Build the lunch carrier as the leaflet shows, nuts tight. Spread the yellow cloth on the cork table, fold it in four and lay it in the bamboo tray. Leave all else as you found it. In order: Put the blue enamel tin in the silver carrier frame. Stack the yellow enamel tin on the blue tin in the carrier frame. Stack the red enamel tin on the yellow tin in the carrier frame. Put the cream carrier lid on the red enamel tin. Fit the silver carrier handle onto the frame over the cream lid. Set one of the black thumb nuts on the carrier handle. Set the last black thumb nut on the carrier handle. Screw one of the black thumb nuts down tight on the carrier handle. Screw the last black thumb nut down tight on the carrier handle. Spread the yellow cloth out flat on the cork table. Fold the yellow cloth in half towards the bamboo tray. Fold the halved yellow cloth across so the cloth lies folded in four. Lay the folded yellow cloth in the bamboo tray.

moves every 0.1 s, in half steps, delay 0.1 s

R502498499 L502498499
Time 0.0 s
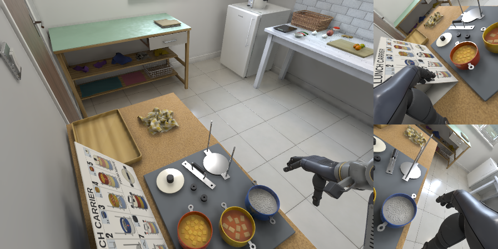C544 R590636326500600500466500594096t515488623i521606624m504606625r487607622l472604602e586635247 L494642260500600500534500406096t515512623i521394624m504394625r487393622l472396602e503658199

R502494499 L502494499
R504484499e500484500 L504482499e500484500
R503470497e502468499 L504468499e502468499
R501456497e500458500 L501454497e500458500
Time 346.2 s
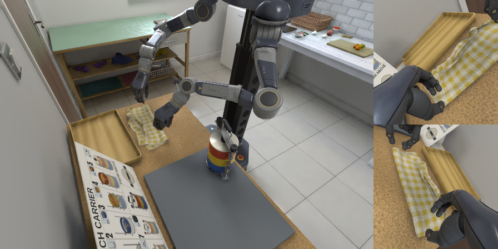C544 R444662466500600500462500408033t515523625i524572625m506571625r490540566l478539560e465608567 L476663413500600500594500534018t515470624i523437625m506437625r490460566l479461560e573608388

R484512491500528500500t500505500i500496501m500495500e503516478 L465506491498466501500t500496500i500505500m500505500e447508518
R485516492500526500500t500506500i500496501m500495500e503518478 L468508492498466501500t500496500i500505500m500505500e450510521
R487522492500522500500t500505500i500495500m500495500 L470514493500466500500t500496500i500505500m500505500e453512522
R487528494501516502500t500506500i500493500m500495500 L472522493500470500500t500496500i500506500m500505500
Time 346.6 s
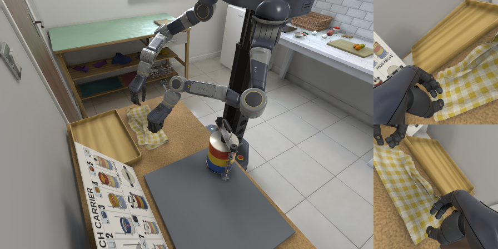C544 R440666463500600500443500418022t515529625i524567626m506565625r490540566l478539560e466612563 L468665411500600500582500558008t515465624i523442626m506442625r490460566l479461560e562611392

R492532494501510502500t500506500i500493500m500495500 L477530493498476501500t499495500i500506500m500505500
R494534496500506500500t500506500i500494500m500495500 L486538496t499495500m500504500
R499532498t500506500i499493500m500495500 L494540500t500495500
R500526500t500506500i499493500m500494500 L500534500501500502500t500496499i499503499m500503499r500500499l500500499
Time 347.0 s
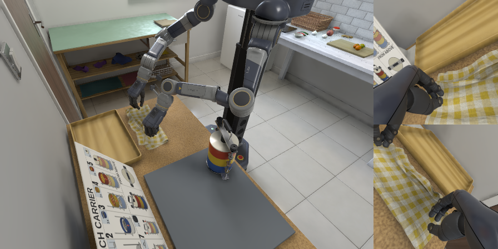C544 R438672462500600500437500423009t515535625i524560626m506559626r490540566l478539560e468615560 L463670410501600500571500571000t515461625i524448626m506448626r490460566l479461560e555614397

R503518501t500506500i500493500m500494500 L501524502t501494498i499504498m500504498r500500498l500499498
R503508501t500503499i500497499m500499499 L502512499t501496498i499503498m500503498r500500497l500500497
Rt500508497i499495498m500497498r500500499l501500499 L503506501t501494498i499505499m500503499
Rt501512496i498493497m500495498r500500497l501500497 Lt501491497i499506498m500505498r500500497l500500497
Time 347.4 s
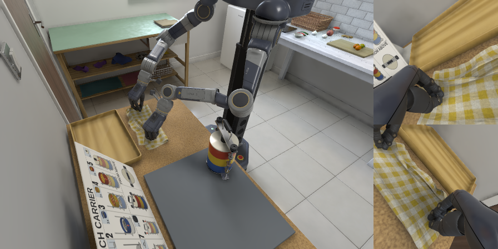C544 R438676462500600500436500423000t515542625i524553626m506553625r490540566l478539560e469617559 L462676410499600500570500571000t515458624i523451625m506451625r490460564l479461558e555616399

Rt501513496 Lr500500497l501499497
Rr500500497l501500497
Rm499497498r500500497l501501497 Lt501491497r500500497l501499498
Rm499497498r500500497 Ll500500498
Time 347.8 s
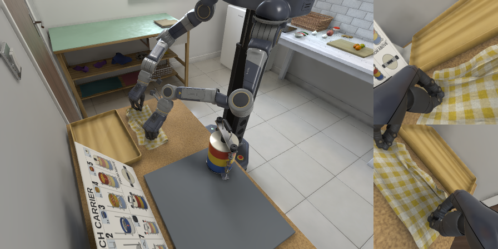C544 R438676462500600500436500423000t514543625i523548625m507551625r490540563l479539557e469617559 L462676409499600500570500571000t515458624i524452625m507452625r490460561l479460555e555616399

R501504502r500500497l500500498 L505504503r500499497l500500498
R509504503r500500497l500500498 L515504506l500499498
R519504506l500500498 L528506509r500499498e517502494
R528504507r500501498l500501498 L538506513r500499498l500499499
